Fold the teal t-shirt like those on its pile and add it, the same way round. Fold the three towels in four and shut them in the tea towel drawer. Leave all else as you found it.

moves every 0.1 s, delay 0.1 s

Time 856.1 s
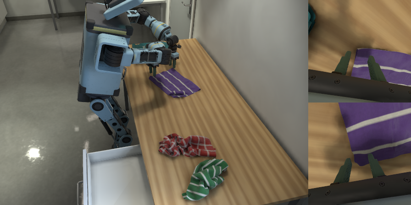C540 R501775659502600496553495415042e516696590 L539775685503600495553495416043e479688729

R498516499 L499516493
R499510499501499500500 L499510496
hold
R499500500500500500500
hold
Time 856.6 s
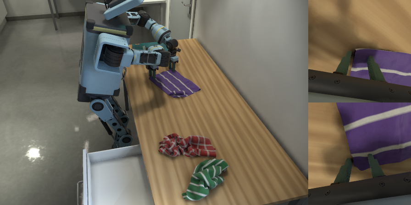C540 R500781659502600496554495416041e514700590 L538781683503600496553495415040e481692726

hold
hold
R501501500 L500501500
L500502500
R500502500 L500503500
R500502500
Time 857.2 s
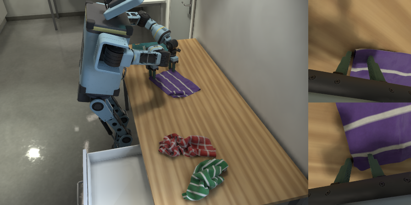C540 R500781659502600496553495416041e514700590 L538782683503600495553495415040e481692726

R500503500 L500503499
L500503499
R500502500 L500503500
R500503500 L501503501
L500503500
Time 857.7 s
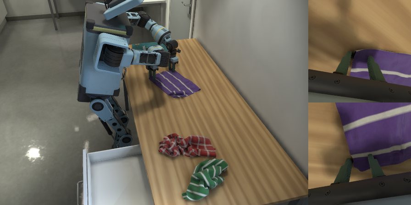C540 R500782659502600496553495416041e514701591 L538783682503600496553495415040e481693726

R500502500 L500503500
hold
hold
R500502500500500500495 L500503499500500500495
R501502499 L501502499
R501502498500500500491 L502502497499500500492
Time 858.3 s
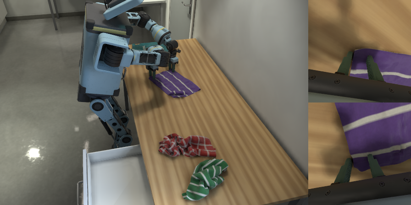C540 R500782659502600496553495416036e514701591 L538783683502600496553496415035e481693725

R502501497500500500492 L502502497
R502502497501500500492 L501502498500500500497
R502502498 L501502498
R502502498500500500496 L501502498500500500493
R502502497 L502502497
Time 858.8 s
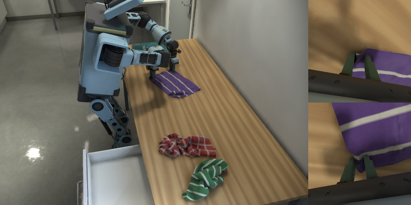C540 R500782658502600496553495416020e515701589 L539783681503600495553495415018e482693725

R503502497500500500493 L502503498500500500496
R503502497 L502503498
R502502497500500500495 L501502498500500500496
R502502497 L501502498
R503503497500500500496 L501503498500500500497
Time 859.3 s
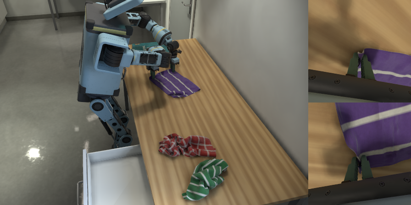C540 R501782656502600496554496416011e516700588 L540783680503600495553494415009e482694724

R504503496 L502503497
R503503497
R503503497 L501502498
R503502498 L501502498
R502502498499500500490
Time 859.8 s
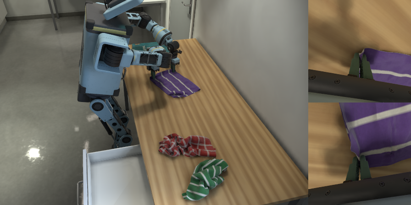C540 R502781655502600496554496416006e516700587 L540783679503600495553494415004e483694723

hold
R501503500
hold
hold
L500500500
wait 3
L501501501500500500505
hold
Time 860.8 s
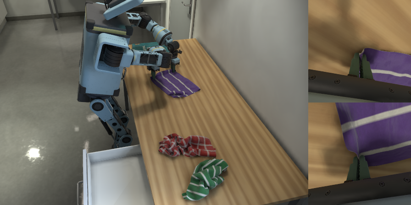C540 R502781655502600495554495416004e517700587 L540783679503600495553494415004e483694723

hold
hold
L500501500500500500495
hold
hold
hold
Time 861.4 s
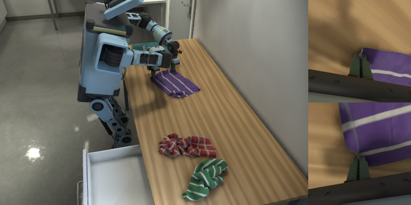C540 R502781655502600495554495416004e517700587 L540783679503600495553494415003e483694723

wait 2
R504495494502500500500 L504492494502500500500
R508487489503501501500 L509483488504499500500
R511483485503501501500 L512477485504500499500
R511481484503500501500 L511477485504500498500
R511481484502500501500 L511479484503500497500
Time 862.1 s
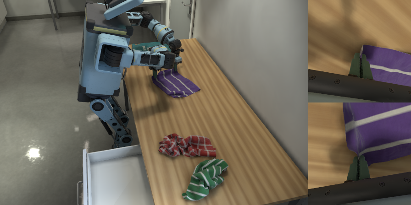C540 R505776650501600499553499415003e521697581 L544776674504600500553498415003e486691720

R511482484 L513480483502500497500
R512482483 L514482482501500496500
R512482481e511485481 L515482482501500496500
R512483481e510485480 L514483481501500496500
R512485481e509487479 L515483480501500495500
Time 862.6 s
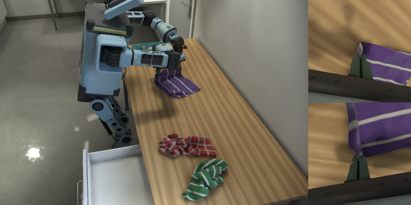C540 R511765641501600501553500415003e527691569 L551765664511599503553497415003e492686714

R513487480 L516486479501500495500
R514489478 L516489479501500495500
R515492478 L517491479502500494500
R514496478 L518495478502500494500
R513501478 L518501478501500495500
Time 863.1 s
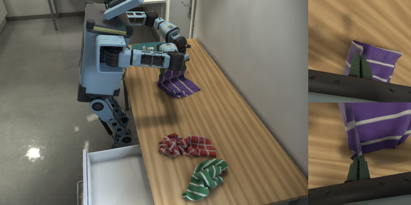C540 R519759629501600501553500415003e531685557 L559759652520598505553493415003e497683706

R514507478 L517506479501500495500
R513511478 L517510479502500494500
R512512479 L517511480502500494500
R507508487 L511507488501500496500
R501504495
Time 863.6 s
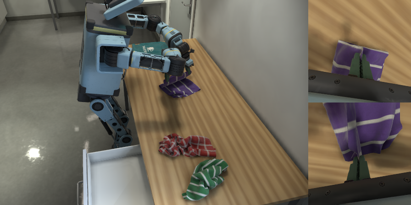C540 R526763618501600501553500415003e532686545 L567763640528596507552491415003e502686693

hold
hold
hold
hold
hold
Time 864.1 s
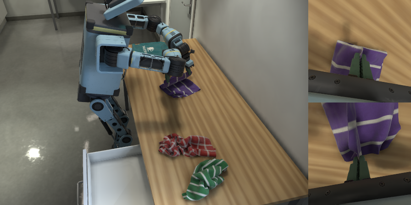C540 R526763617501600501553500415003e532686543 L567763640529596506552490415003e502687691

L501501503
hold
R501503495e500498498 L504504499501500499500
R506507488499500501500e500498492 L507507493502500498500
R508509483 L509510489502500497500
R509510482 L509512487502500497500
R509510483499500501500 L509511487502500497500
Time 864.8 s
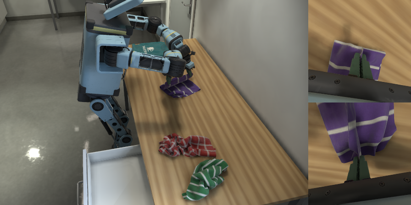C540 R529765613501600501553500415003e531686540 L569765636530595508552490415003e503688687

R509510483 L509511488502500497500
R510511483499500501500 L509512488502500497500
R510512483 L509513487
R510513484499500501500 L510513486
R510513484 L510513486501500498500
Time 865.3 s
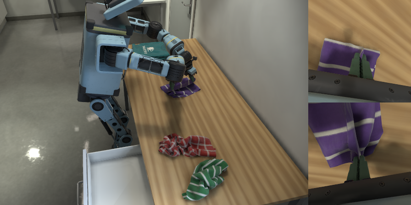C540 R534770605500600500553500415003e530688533 L573771629533594510552491415003e503693675

R510513484 L510513486
R510513485 L511513485
R508510489 L509509489
L504504495
R501501499499500502500
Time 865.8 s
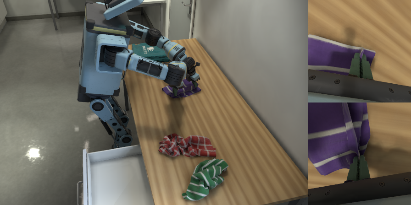C540 R539777597500600500553500415003e528690528 L577778621533594511552491415003e501698658

hold
hold
R500500499499500502510 L501500499500501499510
R501499497499500501507 L501499497499501498507
R502499496500500501513 L502498496499502498512
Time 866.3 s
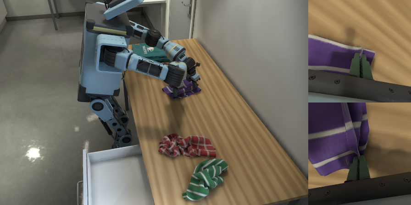C540 R539777597500600500554500416008e528690527 L578778621533594511553491415008e501698657

R504498497e501495498 L502498496499502498500
R504497497500501501516 L502498495498502498515
R504497496 L501498495
R504497496500500500510 L501498494498501499510
R505497496 L501498494497502498500
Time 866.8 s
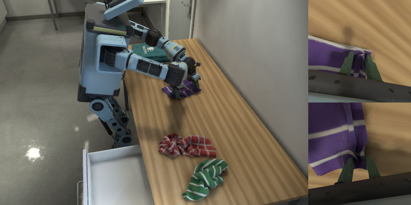C540 R540776594500600500553500415030e528689526 L579777619535593508551488415030e501698658

R504495496500501501506 L501496495498502498506
R504485497 L501485496
R503474499500501501504 L500474497499501499504
R501471502 L498471501499501500500
R497475506 L495475505500501502500
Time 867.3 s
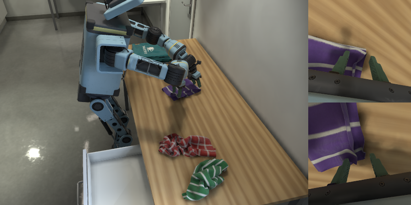C540 R541770593501600500553500415050e528685523 L580771618536593505550485415050e503695661

R492482514 L492481512501501506500
R487489522e505494519 L489487518502500509500
R484493526 L486492524502499511500
R483495527 L485494526501499511500
R482500527 L485499526499500510500
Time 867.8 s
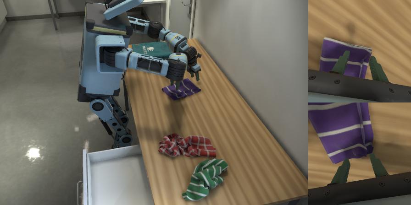C540 R537761601500600500553500415050e530681528 L575762625525597507552493415050e504688670

R483503527499500500500 L484503525498500509500
R484507525498500499500 L483507525496500508500
R485509525498499498500 L483510525493500506500
R485511524498500499500e499506532 L483511525492500506500
R485510523498500499500 L484510523493500506500
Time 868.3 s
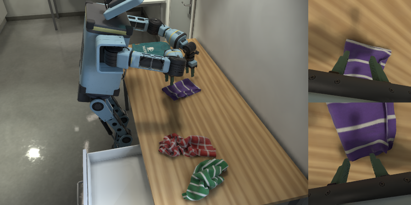C540 R528764615501600497553497415050e532685543 L567764639510600502552496415050e503689685

R491506514 L490507513
hold
hold
hold
R500510500 L500509500500500501500
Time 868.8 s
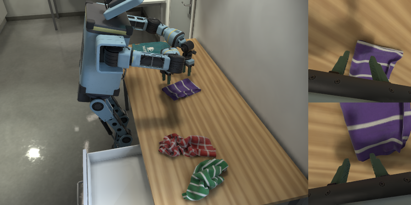C540 R525766621502600495553495415050e531687552 L563767645504600496553494415050e500691693

R500519499500500499500 L500518499
R500523498 L500523497
R501521498 L501521497500500500500
R501521498 L501521497
R500520499 L500521498500500501500
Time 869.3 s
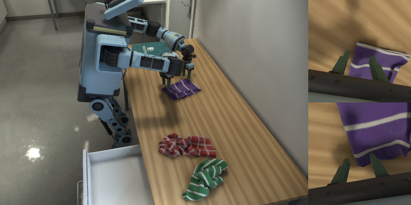C540 R525775621503600495553495415050e530692552 L563775645503600496553495415050e500696689

R500512499 L500513499
hold
R501500500
hold
hold
R500501500 L500501500
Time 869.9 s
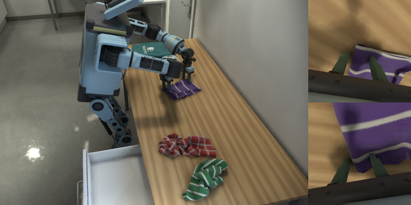C540 R525781620503600495553495415050e529695552 L563781644502600496553495415050e500699685

R500502500 L500503500
R500503500 L500504500
R500503500 L500503500
R500503500 L500503500
L500504500
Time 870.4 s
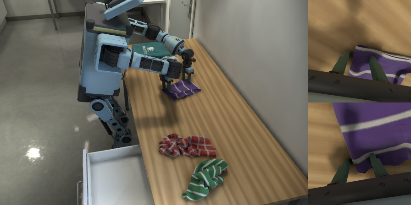C540 R525782620503600495553495415050e529696552 L563782644502600496553495415050e500700685

L500504499
R500503500 L500503499
L500503500
R500502500501500500497 L501504500
hold
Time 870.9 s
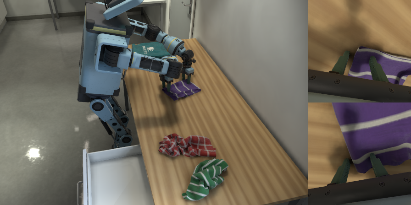C540 R525782620503600495553494415049e529696553 L563783644503600496553495415049e500700684

R500502500501500500493 L500503500500500500491
R501502499 L501503499
R501503497500500501490 L501503498500500500487
R502502496500500501490 L502503498
R502502497500500500490 L502503499501499501490
